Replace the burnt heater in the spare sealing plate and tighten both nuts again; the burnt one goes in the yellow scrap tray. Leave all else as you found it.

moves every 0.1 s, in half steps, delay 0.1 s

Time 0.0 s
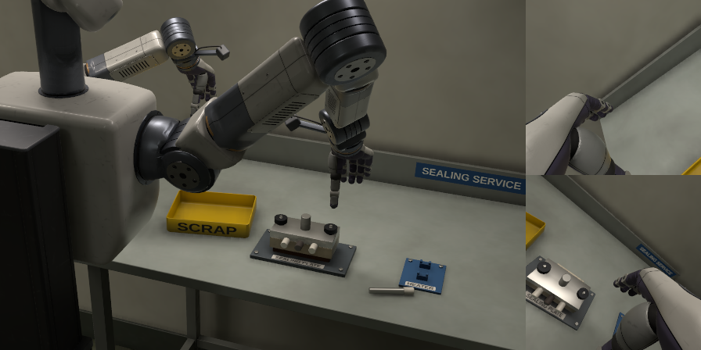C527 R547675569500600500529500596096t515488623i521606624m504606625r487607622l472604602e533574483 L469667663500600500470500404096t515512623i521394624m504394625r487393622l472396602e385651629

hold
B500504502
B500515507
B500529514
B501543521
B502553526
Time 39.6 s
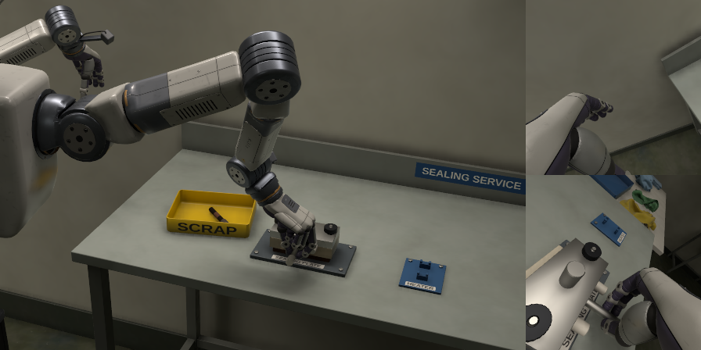C527 R526716574500600501596500473008t515534625i524558625m507557625r490543556l478542551e509600533 L395667684500600500487500401096t515512623i521394624m504394625r487393622l472396602e318651637

R501498504
R503500506
R501500504t500508498i499495499m500496499
Rt500503499i500498499m500499499
Rt500499500i500501500m500501500
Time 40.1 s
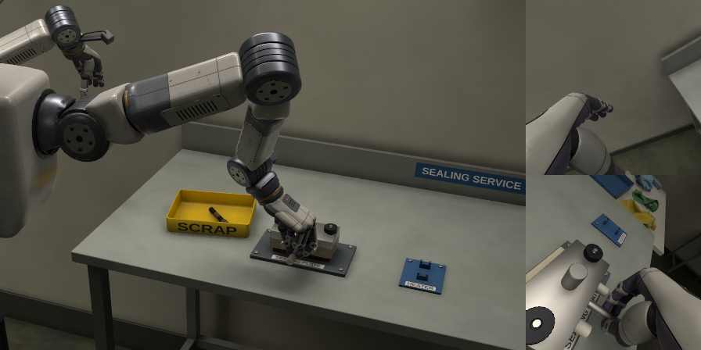C527 R526716575500600501596500473008t515534625i524558626m507557626r490543556l478542551e509601533 L395667684500600500487500401096t515512623i521394624m504394625r487393622l472396602e318651637

Rt500497500i500504500m500503500
Rt500495500i500505500m500505500
Rt500493500i500508500m500508500r500499502l501498502
Rt500495500i500506500r500498506l500499503
Rt500498500r500499505l501498506
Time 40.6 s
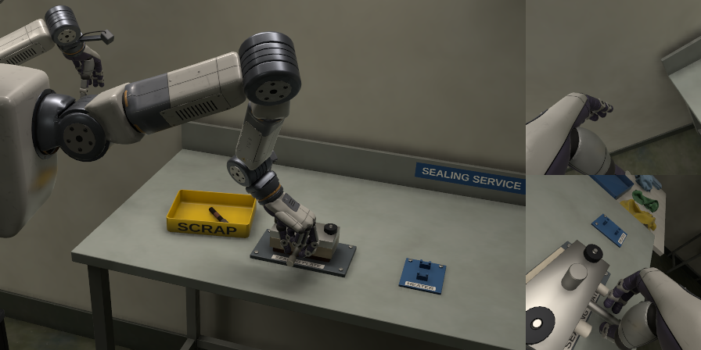C527 R526715575500600501596500473023t515527625i524565626m507565625r490541558l478541553e509601533 L395667684500600500487500401096t515512623i521394624m504394625r487393622l472396602e318651637

Ri500501500r500499503l500499504
Rr500500502
Rr500500502l500500502
R496502490r500500502
R491502476r500500502
R484502455500504500500r500500502l500500502
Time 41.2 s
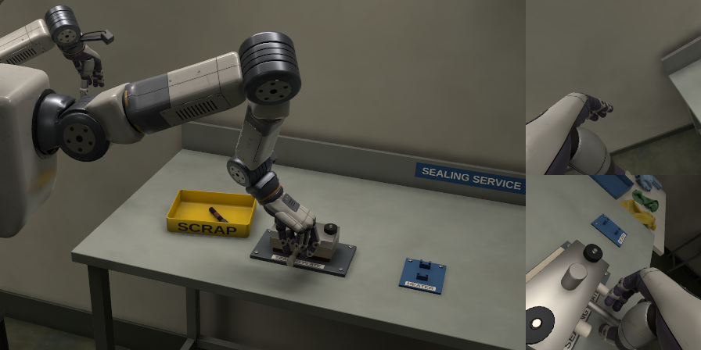C527 R526716574500600501596500473025t515527625i524567626m507566625r490541563l478540558e508600533 L395667684500600500487500401096t515512623i521394624m504394625r487393622l472396602e318651637

R477504439499504501500r500500502
R474504442499504501500
R474504456499504501500r500499501
R472502485l501500500
R475500512
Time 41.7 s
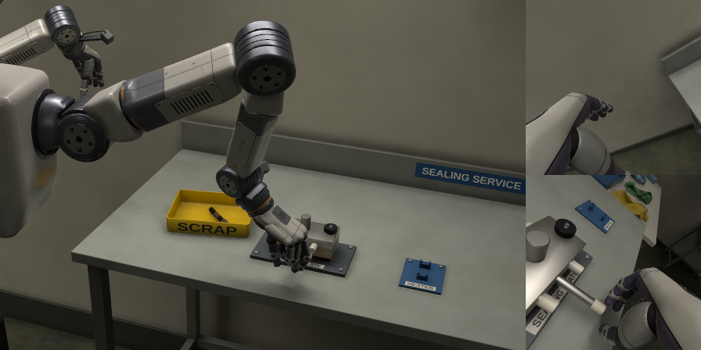C527 R521716562500600501595500470025t515527625i524567626m507566625r490541566l478539559e507596532 L394667684500600500487500401096t515512623i521394624m504394625r487393622l472396602e318651637

R490500533
R506500546
R516500556
R520500560
R516502550500498500500
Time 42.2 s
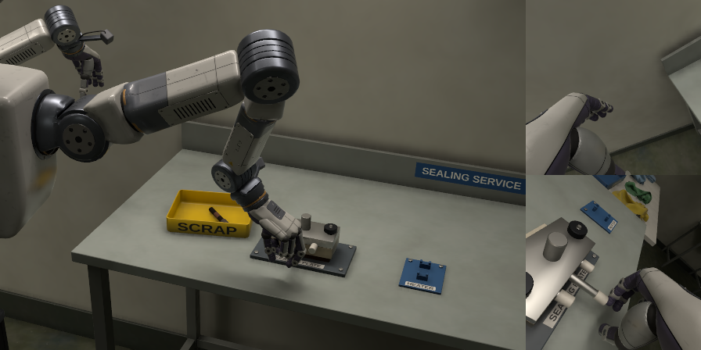C527 R519716571500600501595500469025t515527625i523567626m507566625r490540566l479539559e509602533 L394667684500600500487500401096t515512623i521394624m504394625r487393622l472396602e318651637

R511500533
R506498522
R503500516
R502500509
hold
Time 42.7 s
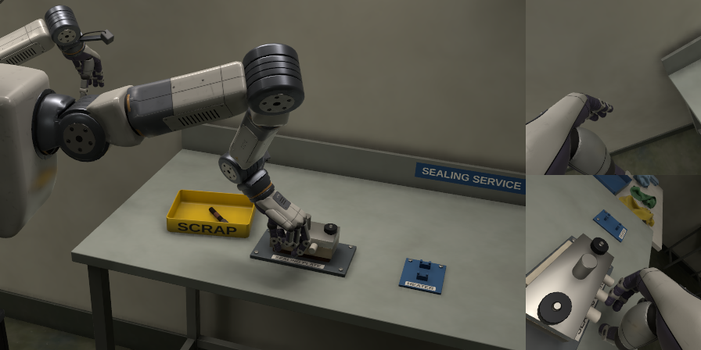C527 R522716578500600500595500469025t515527625i524567625m507566625r490540566l479539559e511606533 L394667684500600500487500401096t515512623i521394624m504394625r487393622l472396602e318651637

hold
hold
R499494496
R498482489
R496458490
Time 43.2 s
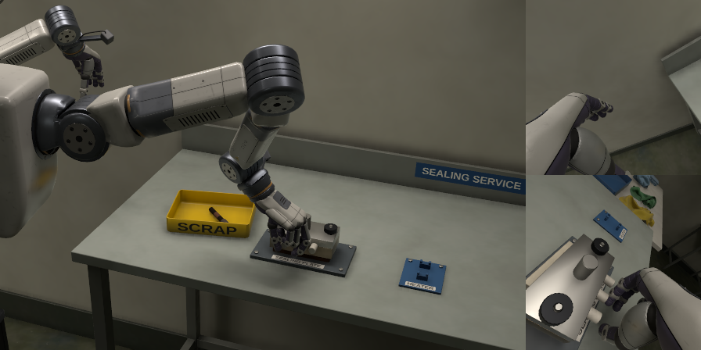C527 R522716578500600500595500470024t515527625i523566625m507566625r490540566l479539559e510605533 L395667684500600500487500401096t515512623i521394624m504394625r487393622l472396602e318651637

R499436496t500495500i500505500m499505500
R503422506500496500500t500494500i500506500m499507500
R511422515500488500500
R523446520500468500500i500503500m500503500
R537474523500446500500
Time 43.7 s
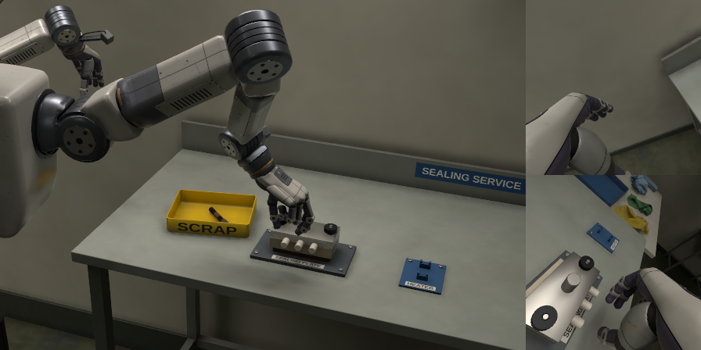C527 R522700578500600500596500473035t515522625i524572625m506572625r490540566l479539559e503590531 L394667684500600500487500401096t515512623i521394624m504394625r487393622l472396602e318651637

R550494525500426500500
R558500525500412500500
R561500526500402500500
R561500526500400500500
R556504522500410500500e512520486
